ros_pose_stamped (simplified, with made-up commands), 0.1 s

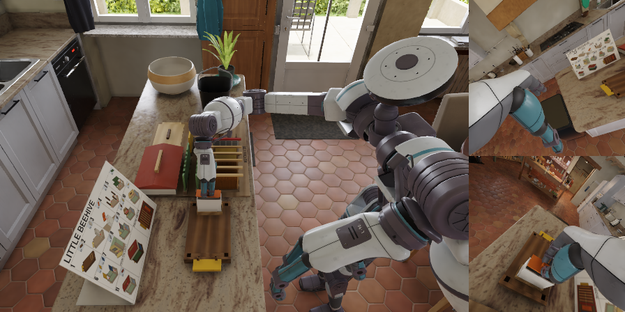R 683 -27 1114, 0 1 -100, 13 99 1, 7, tips 21 45 153, 29 73 154, 5 72 154. L 525 542 1493, 0 0 -100, -100 0 0, 119, tips 21 14 152, 30 -130 154, 6 -130 154. Base. Camera 712 768 1986, -12 -74 -66, -99 14 2
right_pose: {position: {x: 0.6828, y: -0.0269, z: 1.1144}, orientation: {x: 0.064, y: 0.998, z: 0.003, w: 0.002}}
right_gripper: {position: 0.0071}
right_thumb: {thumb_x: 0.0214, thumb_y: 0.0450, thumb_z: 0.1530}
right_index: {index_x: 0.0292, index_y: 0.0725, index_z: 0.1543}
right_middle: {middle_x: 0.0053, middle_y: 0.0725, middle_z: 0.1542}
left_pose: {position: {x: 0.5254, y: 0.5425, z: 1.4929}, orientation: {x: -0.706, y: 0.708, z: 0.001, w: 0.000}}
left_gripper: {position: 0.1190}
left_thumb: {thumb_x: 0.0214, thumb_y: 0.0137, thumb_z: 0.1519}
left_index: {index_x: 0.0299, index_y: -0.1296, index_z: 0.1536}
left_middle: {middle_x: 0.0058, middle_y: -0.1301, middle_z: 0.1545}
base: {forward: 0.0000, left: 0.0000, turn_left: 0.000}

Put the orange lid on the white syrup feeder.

right_pose: {position: {x: 0.6827, y: -0.0267, z: 1.1139}, orientation: {x: 0.062, y: 0.998, z: 0.003, w: 0.002}}
right_gripper: {position: 0.0000}
right_thumb: {thumb_x: 0.0235, thumb_y: 0.0590, thumb_z: 0.1484}
right_index: {index_x: 0.0290, index_y: 0.0642, index_z: 0.1516}
right_middle: {middle_x: 0.0057, middle_y: 0.0689, middle_z: 0.1528}
left_pose: {position: {x: 0.5256, y: 0.5431, z: 1.4923}, orientation: {x: -0.706, y: 0.708, z: 0.001, w: 0.000}}
base: {forward: 0.0000, left: 0.0001, turn_left: 0.000}
